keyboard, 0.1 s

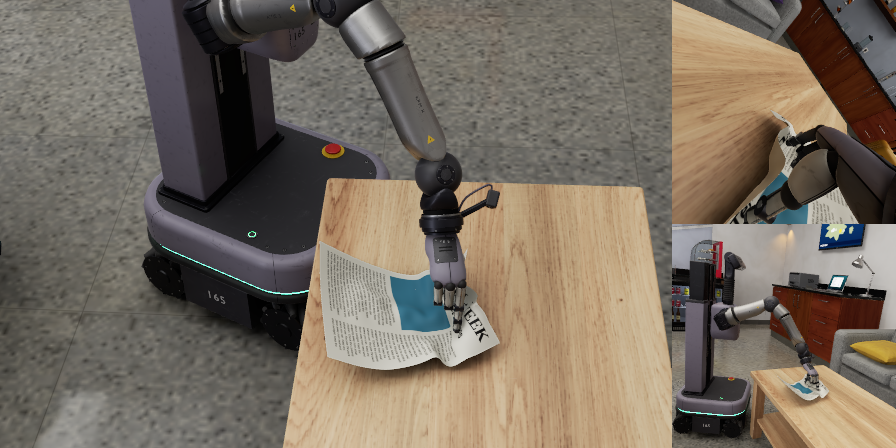R 120 1235 1186, 0 100 0, 5 0 -100, 61, tips 12 -11 103, 12 89 104, 5 37 62, -8 34 55. Camera 1699, -3 67 74, 100 5 0

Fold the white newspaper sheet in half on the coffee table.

> d1 f4
